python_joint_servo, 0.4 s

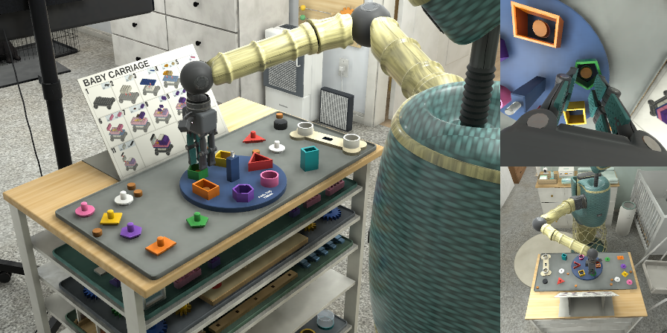R joints 108 55 66 102 100 78 -24, 747 -295 71, 0 0 -100, 93 -37 -1, 31. Torso joints 543. Base. Camera -17 1060 871, 37 -80 -47, -91 -41 -2
arm.servo_j([1.887, 0.957, 1.152, 1.786, 1.739, 1.363, -0.418])
arm.gripper.move(0.031)
torso.move(0.543)
base.move(0.000, 0.000, 0.000)

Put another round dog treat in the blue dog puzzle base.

arm.servo_j([1.909, 0.980, 1.168, 1.757, 1.756, 1.406, -0.351])
arm.gripper.move(0.038)
